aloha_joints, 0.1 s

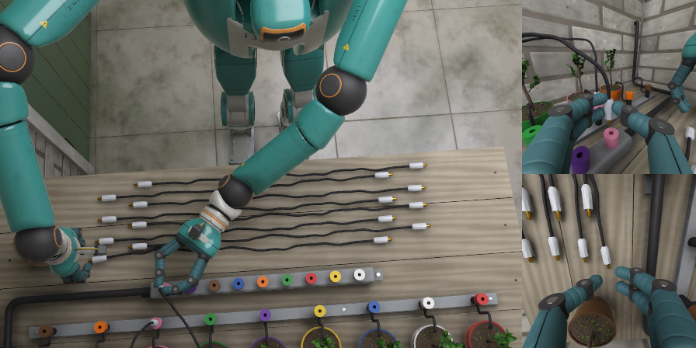R joints 98 64 -123 65 125 -56 7, 537 -435 57, 0 0 -100, 100 -1 0, 17, tips 0 -18 145, 12 16 146, -12 16 147. L joints 83 -7 -109 39 -42 -40 -125, 607 -259 93, 76 -65 -2, -65 -76 -6, 5, tips 0 12 144, 12 -10 146, -12 -11 146. Torso joints 482. Base. Camera 707 -79 1221, -27 2 -96, 8 100 0
[1.444, -0.115, -1.906, 0.683, -0.739, -0.698, -2.178, 0.04, 0.000, 0.012, 0.144, 0.012, -0.010, 0.146, -0.012, -0.011, 0.146, 1.704, 1.117, -2.146, 1.138, 2.176, -0.985, 0.127, 0.13, 0.000, -0.018, 0.145, 0.012, 0.016, 0.146, -0.012, 0.016, 0.147, 0.482, 0.000, 0.000, 0.000]

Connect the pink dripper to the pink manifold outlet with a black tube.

[1.435, -0.129, -1.919, 0.670, -0.731, -0.696, -2.217, 0.00, 0.000, -0.011, 0.131, 0.012, 0.008, 0.137, -0.012, 0.009, 0.137, 1.704, 1.117, -2.146, 1.138, 2.176, -0.985, 0.127, 0.13, 0.000, -0.017, 0.145, 0.012, 0.016, 0.146, -0.012, 0.017, 0.146, 0.482, 0.000, 0.000, 0.000]
